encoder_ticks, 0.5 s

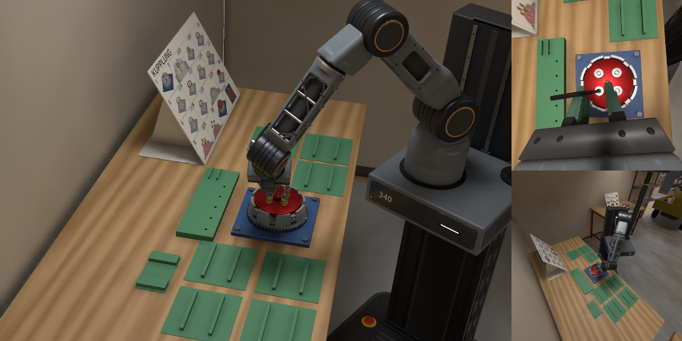R joints 25 36 109 -40 63 145, 357 -260 135, -52 -38 -76, -60 80 1, 27. Torso joints 591. Base. Camera 1421 600 1088, -63 -54 -56, -67 74 4
2337,2463,3283,1597,2768,3698,27,591,0,0,2048

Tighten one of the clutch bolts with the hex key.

2321,2395,3275,1630,2806,3608,27,591,0,0,2048
